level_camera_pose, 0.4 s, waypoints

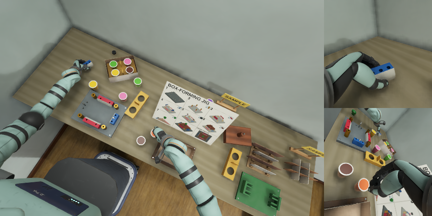R 65 808 110, 0 100 0, -47 0 88, 19, tips 13 22 104, 18 52 105, 4 54 105. L -381 946 574, 45 78 44, 70 0 -72, 31, tips 13 -17 105, 17 -61 105, 3 -61 105. Base. Camera 964, 10 95 30, 99 -11 0
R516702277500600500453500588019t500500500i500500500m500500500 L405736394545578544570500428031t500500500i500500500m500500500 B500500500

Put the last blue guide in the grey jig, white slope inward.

R516702277500600500453500588004t502513497i499491497m500496498 L405736394545578544570500428011t501487497i500509498m500506498
